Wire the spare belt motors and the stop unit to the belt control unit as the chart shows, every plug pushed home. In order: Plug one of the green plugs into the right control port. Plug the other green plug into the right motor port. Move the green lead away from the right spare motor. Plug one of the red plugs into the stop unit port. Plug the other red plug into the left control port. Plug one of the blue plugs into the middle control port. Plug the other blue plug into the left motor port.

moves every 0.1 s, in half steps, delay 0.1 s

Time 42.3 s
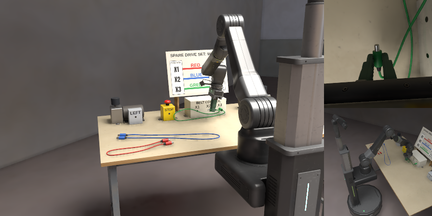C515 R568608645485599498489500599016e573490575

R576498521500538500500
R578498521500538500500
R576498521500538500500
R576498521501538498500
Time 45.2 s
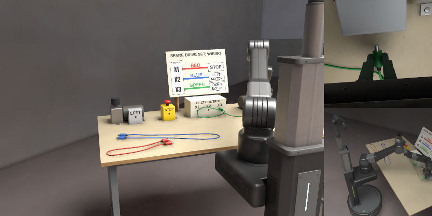C515 R648615680496599515597500525016e612519595

R496498499
hold
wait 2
R498498506
R499496515
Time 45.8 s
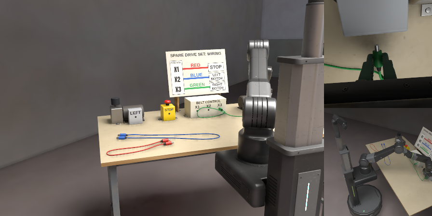C515 R647615680496599515597500525016e611519595

R497496518
R496498516
R496498511
R496498511
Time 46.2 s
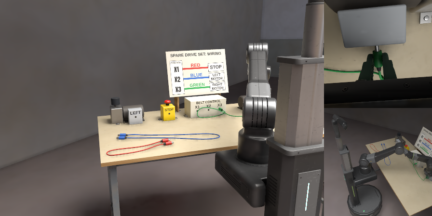C515 R647615684496599514597500525016e611523597

R496496511
R495498513
R497496514503502499500
R496496516
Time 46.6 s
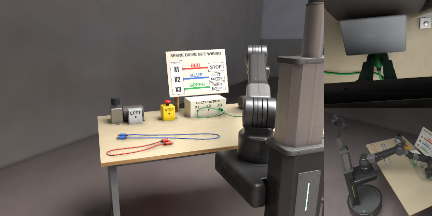C515 R646615687496599514597500525016e611526599

R495496518503500499500
R495498519
R496498516
hold
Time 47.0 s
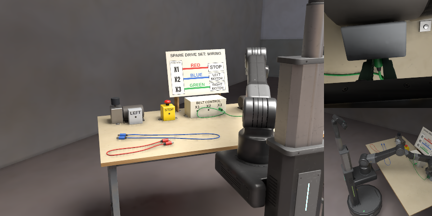C515 R646615688496599513597500525016e610528600

hold
R499498504
R501498496
hold
R500496496
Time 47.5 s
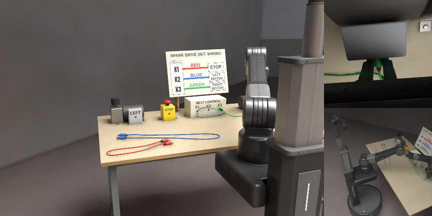C515 R646615688497599514597500525016e610527600

hold
hold
R498496499
R497496501500500500515
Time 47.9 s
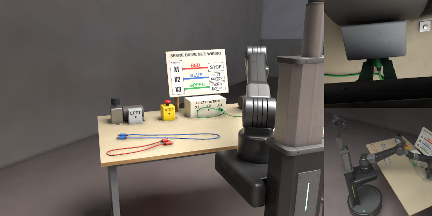C515 R646615688497599515597500524016e610526599

hold
hold
hold
hold
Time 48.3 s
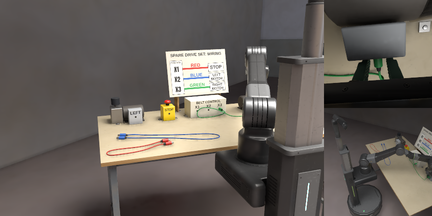C515 R646615688497599515597500524031e610527600

hold
R503474486
R505448470500500500507
R510440446
R506452429502500501511
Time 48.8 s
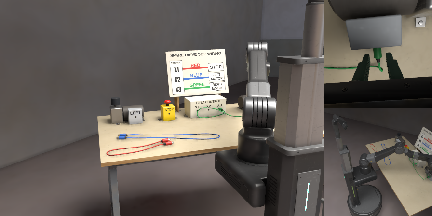C515 R647608684496599515597500524031e610522597

R469470430504500501500
R424484443504500501500
R395492460506500500500
R391492471506500500500
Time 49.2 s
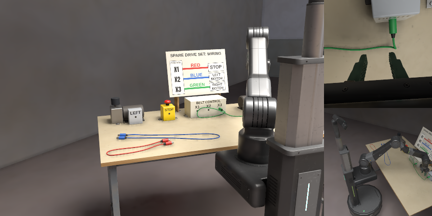C515 R637603671496598518597500524042e606504587

R391490477506500502500
R389490481506500502500
R389492481507500503500
R389492481507500503500
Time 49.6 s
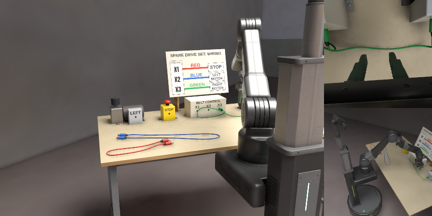C515 R614602667495597523597499524042e595494580

R389490481507500503500
R388490480506500502500
R389490481506500502500
R391492482507500503500
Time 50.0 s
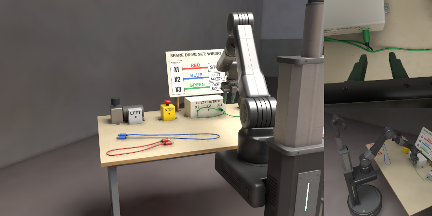C515 R590600663494596527597500524042e583488574

R396492481507498503500
R402492482506498500500
R422494485506500502500
R442496488
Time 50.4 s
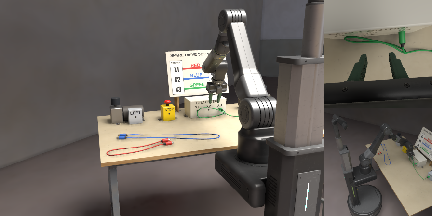C515 R568599659493594532597499525042e573485568

R470496495502500501500
hold
hold
hold
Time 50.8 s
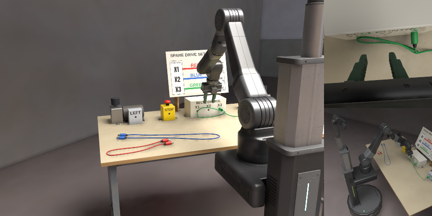C515 R563599658492594533597499524042e569485567

hold
hold
hold
R503498497
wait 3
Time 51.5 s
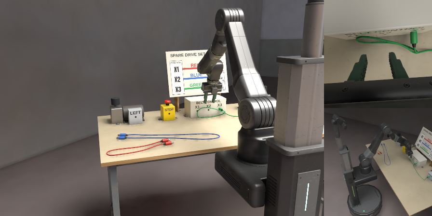C515 R563598658492594533597500524042e570484566

R513500501499510502500
R525502503499520502497
R537502504499530502500
R542502503501536503500
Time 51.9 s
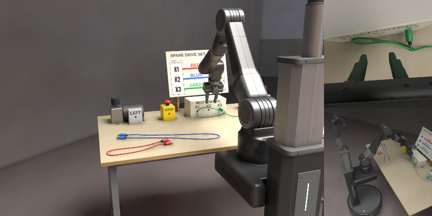C515 R567599659494594534599501515042e570485567

R545502505501536503500
R545502505499536502500
R545502505499538502497
R544502504499538502495
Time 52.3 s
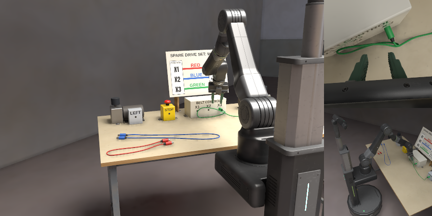C515 R576599660502594534599503487036e573485568

R545502505501538503500
R545502505501538503500
R545502505501536503500
R544502504501536503496
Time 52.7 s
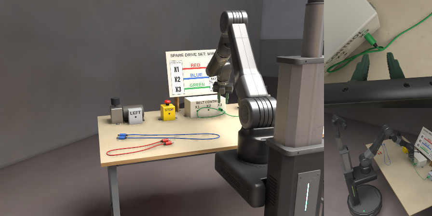C515 R586600661509594532591505460034e575487571

R546502503501538503500
R544502502501538503500
R544504504501536503500
R541510505501536503500
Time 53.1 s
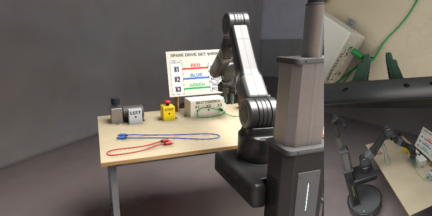C515 R596601663516594529577507436030e578488573

R531526508502534501500
R522546511502530501497
R509562510500524500500
R501566509500518500500
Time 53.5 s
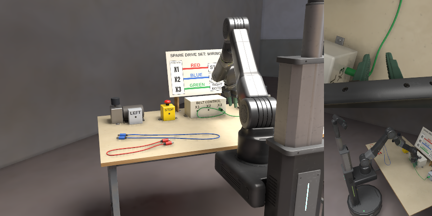C515 R602609665521594525559508420030e580493579

R498556506501510498500
R499542502
R499534497502500501500
R499528497
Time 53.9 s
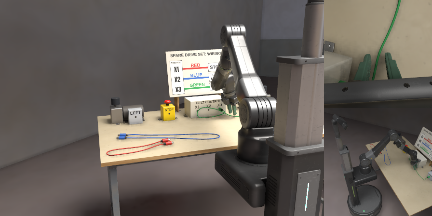C515 R602620666523594524554508416027e579501586

R501518498
hold
hold
R501498498500500500474
hold
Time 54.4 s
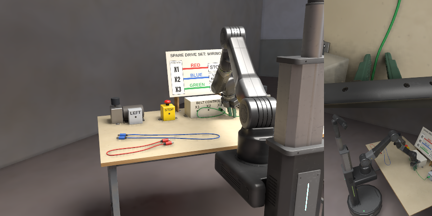C515 R602624666523594524554508416026e579503588

hold
hold
hold
hold
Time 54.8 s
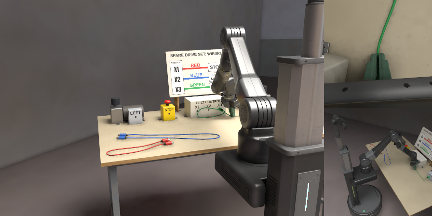C515 R602624666523594524554508416004e579503588

hold
hold
hold
hold
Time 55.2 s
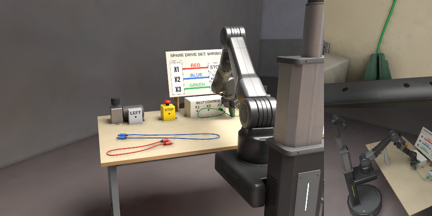C515 R602624666523594524554508416004e579503588

R514494475
R529490451500498500500
R540486436
R543488433500498500500
R547490433500498500500
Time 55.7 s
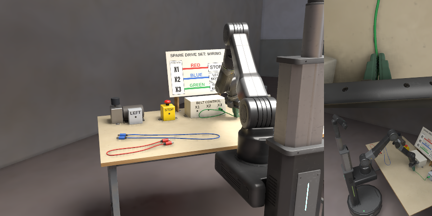C515 R607622658523594524555509417004e582498584

R551490434500498500500
R554492437498496499500
R556494442
R557498447500498500500
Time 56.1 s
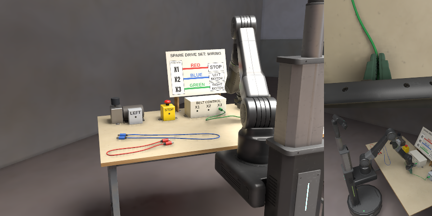C515 R618620644522594525557508418004e589491577

R560498450501496498500
R562500451
R562500451500496500500
R558502454
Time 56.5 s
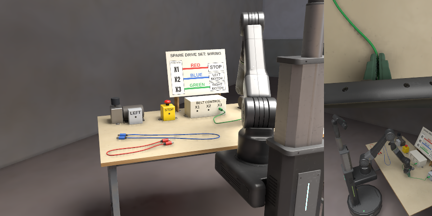C515 R631620634522594525559508419004e597489573

R553506458498498499500
R541512466495498496500
R532512474493500495500
R517508485
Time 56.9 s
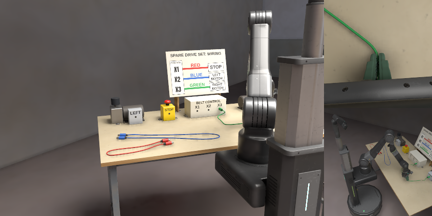C515 R643622625522594525561507421004e604488571

R505502493
R499498497501500498500
hold
hold
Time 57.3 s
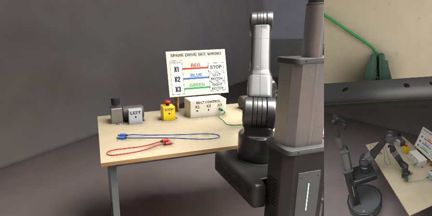C515 R645623624523595523560504420004e605489571

R499498497500500500527
hold
hold
hold
hold
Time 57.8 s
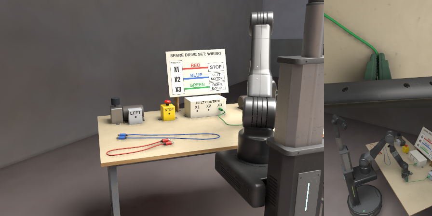C515 R645623624524594523560504420014e605489571

hold
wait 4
R497498497
hold
hold
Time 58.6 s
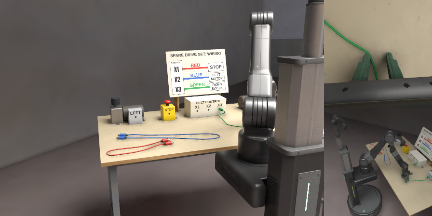C515 R645623624524595523560504420031e605489571

hold
R498470499
R494442498
R478432489500502500500
R455440483
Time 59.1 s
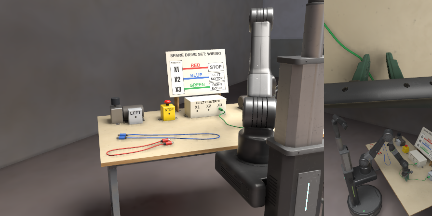C515 R644615623524594523560504420031e603485567

R427462474499504502500
R404484465497506501500
R397496460497506501500
R396498460499506504500
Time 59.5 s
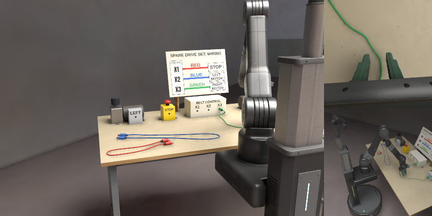C515 R627609617524595521557503418031e594478558

R396498460499506504500
R395500462497506503500
R395500462497506503500
R397500462497506503500
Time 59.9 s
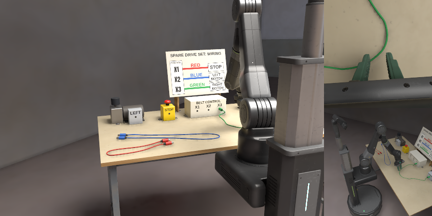C515 R605608609523595518554503416031e583475552

R397498462499506504500
R395498462499506504500
R395498462497506503500
R395498462497506503500
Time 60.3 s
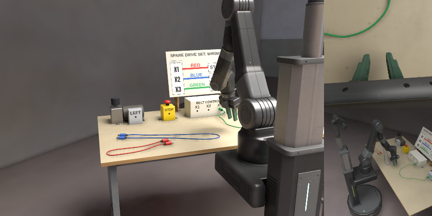C515 R583608601523596516550503413031e572473546

R394498463499504504500
R397500462499506504500
R397500462497506503500
R394498463497506503500
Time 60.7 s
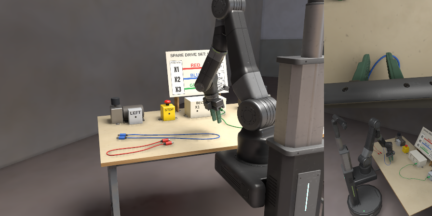C515 R561608593523596514546502411031e562472540

R394498463499506504500
R394498463498506506500
R394498463496506505500
R397498462497506503500
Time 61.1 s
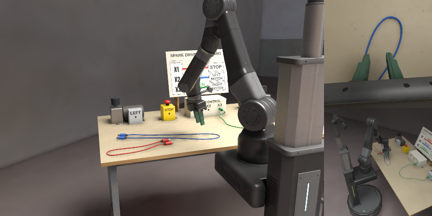C515 R539607584521597512542502409031e553473535

R397500462497506503500
R395500462497506503500
R394498463497506503500
R396498464499506504500
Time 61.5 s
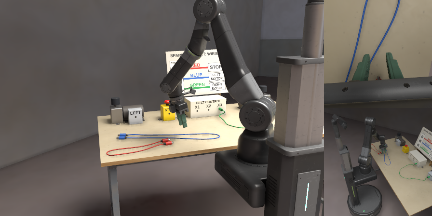C515 R516607576521597509538501407031e543476531

R402498466498506506500
R410498467496506505500
R427498474
R447498482499502502500
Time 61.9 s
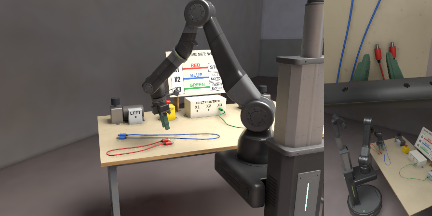C515 R496607569519598507534500406031e534479527

R474498490
R493498497499502502500
hold
R503500499
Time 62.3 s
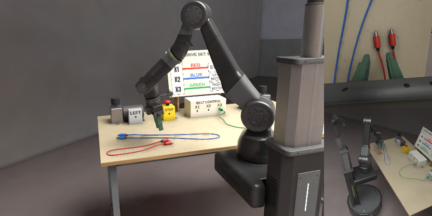C515 R491606567519598507533500406031e530481526

hold
hold
R504500501
hold
R504500500
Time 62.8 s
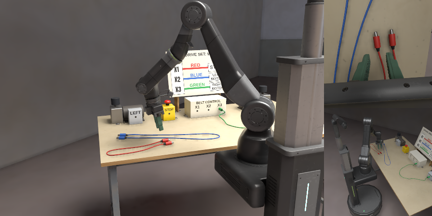C515 R491607567519598507533500405031e530481526

hold
hold
hold
R509518504500496500500
R517538506500494500500
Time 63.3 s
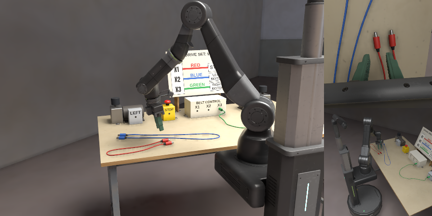C515 R491607567519598507533500406031e530481526

R522552509500492500500
R521554508500492500500
R517546506
R511536504
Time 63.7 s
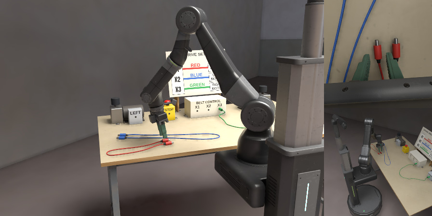C515 R495618569519598507538500408031e526485530

R508528501
R504522500
R504512500
hold
